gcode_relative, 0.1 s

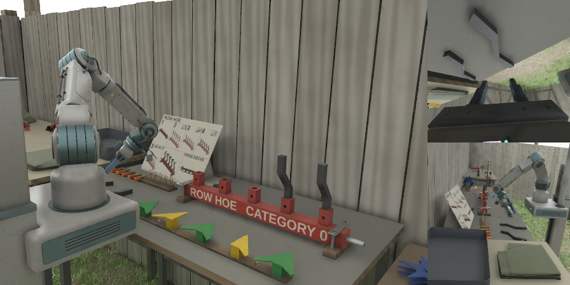R 365 311 118, -53 46 -71, -66 -75 1, 48. Base. Camera -464 -931 552, 75 63 -22, 65 -76 2

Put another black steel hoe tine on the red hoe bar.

G91 G1 X-0.3 Y0.5 Z-8.7 A0.0 B0.0 C-0.5 S48.4
